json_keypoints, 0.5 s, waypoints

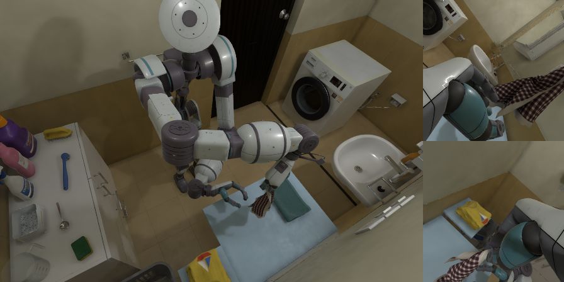R 717 -2 1218, 0 -2 -100, 17 -99 2, 0, tips 21 50 153, 32 63 155, 6 60 154. L 650 -44 959, 97 25 -5, 25 -97 0, 38, tips 21 -29 153, 30 -87 154, 6 -87 155. Base. Camera 851 -450 2055, -45 36 -82, 55 83 6
{"right": {"points": [717.2, 0.8, 1337.7, 715.1, 8.2, 1217.5, 718.4, -11.5, 1217.9], "thumb": [21.0, 49.9, 153.4], "index": [31.8, 62.7, 155.0], "middle": [5.5, 60.2, 154.4]}, "left": {"points": [533.8, -73.9, 964.6, 657.1, -71.8, 958.8, 642.5, -15.7, 958.7], "thumb": [21.3, -28.6, 153.0], "index": [29.8, -87.0, 154.4], "middle": [5.6, -87.1, 154.6]}, "base": [0.0, 0.0, 0.000]}

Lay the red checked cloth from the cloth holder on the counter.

{"right": {"points": [717.2, 0.8, 1337.8, 715.0, 8.2, 1217.6, 718.4, -11.5, 1218.0], "thumb": [24.8, 79.0, 141.4], "index": [28.9, 42.2, 146.4], "middle": [6.7, 51.3, 150.0]}, "left": {"points": [584.3, -48.9, 970.0, 707.4, -40.6, 964.8, 690.0, 14.7, 964.3], "thumb": [21.4, -28.6, 152.9], "index": [29.8, -87.1, 154.4], "middle": [5.7, -86.9, 154.5]}}
